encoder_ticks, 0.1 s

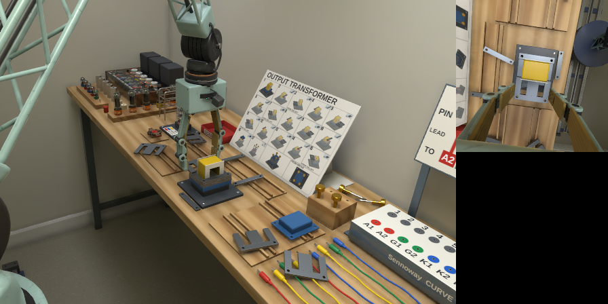R joints -33 40 108 0 32 123, 652 405 80, 0 0 -100, -100 0 0, 95. Torso joints 149. Camera 104 -513 639, 52 73 -45, 83 -56 5
1672,2507,3274,2049,2410,3450,95,149

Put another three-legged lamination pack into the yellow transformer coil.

1681,2502,3284,2049,2405,3442,90,149
